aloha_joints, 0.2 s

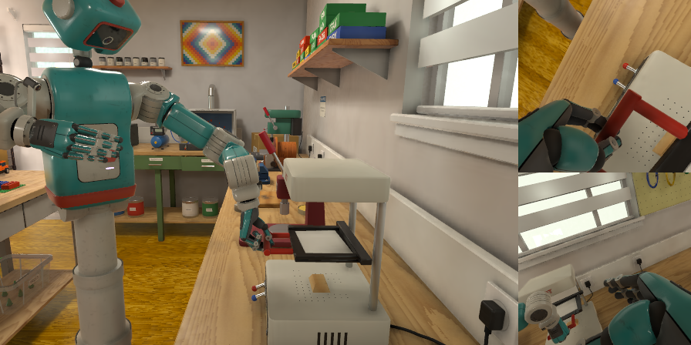R joints 31 51 -20 121 -91 44 -123, 345 -65 397, -8 95 -31, 99 10 4, 63, tips 10 -8 81, 14 69 82, 3 70 83, -8 70 80, -19 69 68. L joints 53 36 -59 77 47 -85 -102, 405 222 171, 54 54 -65, 46 45 76, 0, tips 10 -27 81, 15 -36 82, 4 -35 82, -6 -26 39, -14 -26 35. Torso joints 577. Camera 883 -236 459, -73 65 -20, 67 75 1
[0.920, 0.633, -1.032, 1.339, 0.816, -1.488, -1.782, 0.00, 0.010, -0.027, 0.081, 0.015, -0.036, 0.082, 0.004, -0.035, 0.082, -0.006, -0.026, 0.039, -0.014, -0.026, 0.035, 0.549, 0.897, -0.351, 2.103, -1.592, 0.764, -2.138, 1.00, 0.010, -0.008, 0.081, 0.014, 0.069, 0.082, 0.003, 0.070, 0.083, -0.008, 0.070, 0.080, -0.019, 0.069, 0.068, 0.577]

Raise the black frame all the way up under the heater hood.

[0.949, 0.661, -1.016, 1.423, 0.842, -1.566, -1.759, 0.00, 0.015, -0.059, 0.056, 0.010, -0.016, 0.069, 0.002, -0.019, 0.070, -0.006, -0.027, 0.038, -0.014, -0.027, 0.034, 0.545, 0.900, -0.348, 2.106, -1.591, 0.762, -2.139, 1.00, 0.010, -0.008, 0.081, 0.014, 0.069, 0.082, 0.003, 0.070, 0.083, -0.008, 0.070, 0.080, -0.019, 0.069, 0.068, 0.577]
